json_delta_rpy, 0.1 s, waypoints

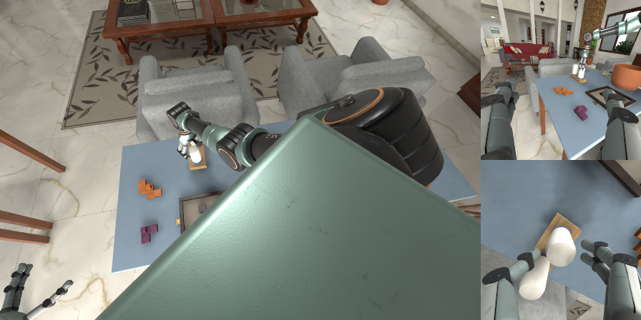R 577 -248 126, 0 0 -100, -2 100 0, 62, tips 0 -40 145, 12 38 146, -12 38 146. L 488 353 245, 45 -89 -9, -89 -45 2, 126, tips 0 75 145, 12 -74 147, -12 -74 147. Base. Camera 98 -46 915, 32 -34 -88, -73 -68 0

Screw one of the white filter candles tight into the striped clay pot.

{"right": {"position": {"x": -0.1, "y": 0.2, "z": -3.7}, "rotation": {"roll": -0.3, "pitch": 0.2, "yaw": 0.0}, "grip": 0.40, "thumb": {"thumb_x": 0.0, "thumb_y": 6.4, "thumb_z": 0.1}, "index": {"index_x": 0.0, "index_y": -6.3, "index_z": 0.0}, "middle": {"middle_x": 0.0, "middle_y": -6.3, "middle_z": 0.0}}, "left": {"position": {"x": 0.1, "y": -0.3, "z": -0.2}, "rotation": {"roll": 0.0, "pitch": -0.1, "yaw": 0.0}}, "base": {"forward": -0.4, "left": -0.1, "turn_left": 0.0}}
